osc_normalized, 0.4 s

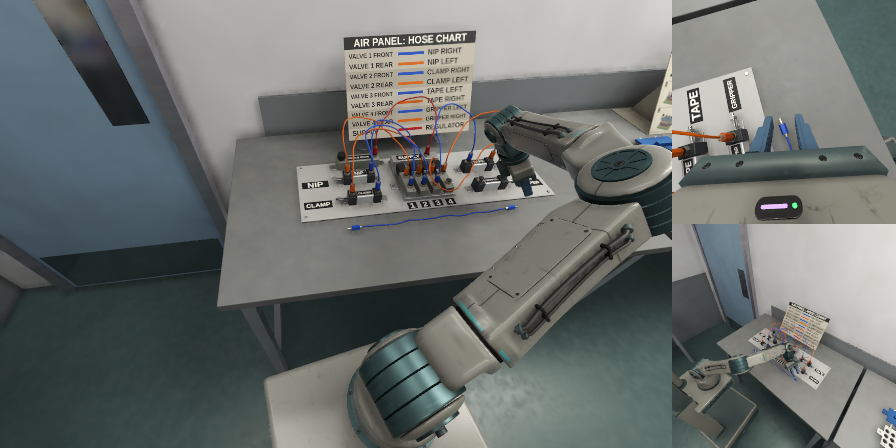R 419 -549 95, -22 -54 -81, -93 37 0, 30. Base. Camera -3 127 657, 61 -19 -77, -30 -96 0

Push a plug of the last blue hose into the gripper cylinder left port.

[-0.006, 0.021, -0.200, -0.332, 0.088, 0.386, 0.45, 0.000, 0.000, 0.000]
